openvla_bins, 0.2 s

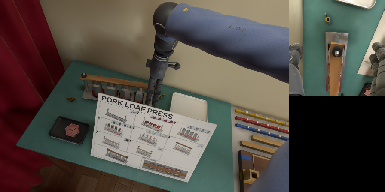R 38 -49 814, -14 54 83, -9 83 -55, 152, tips 0 -91 177, 15 90 178, -15 91 178. Base. Camera 1608, 13 -54 -83

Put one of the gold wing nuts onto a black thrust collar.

128 126 126 128 128 128 245 128 135 128 128 121 128 128 121 128 128 128 128
